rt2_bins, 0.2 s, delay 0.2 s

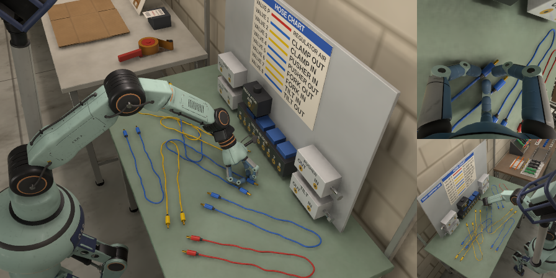R 638 122 14, 47 -35 -81, -18 -94 30, 22, tips 0 -19 133, 16 9 132, -16 9 133. Base. Camera 485 -798 1105, 1 72 -70, 100 -2 0

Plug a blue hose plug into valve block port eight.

0 128 128 124 128 128 128 216 128 128 128 128 128 128 128 128 128 128 128 128
